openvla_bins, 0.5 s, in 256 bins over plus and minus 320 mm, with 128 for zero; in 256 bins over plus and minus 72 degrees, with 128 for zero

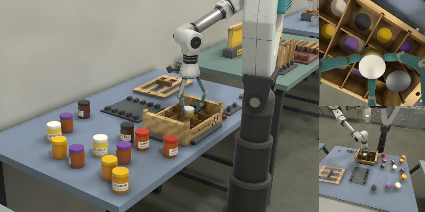R 118 14 1919, -2 93 37, 57 -30 77, 49, tips 0 -30 199, 27 16 199, -27 16 199. Base. Camera 800, 3 -93 -37

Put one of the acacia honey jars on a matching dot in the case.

122 113 117 129 125 127 78 128 127 128 129 129 128 127 129 128 128 128 128
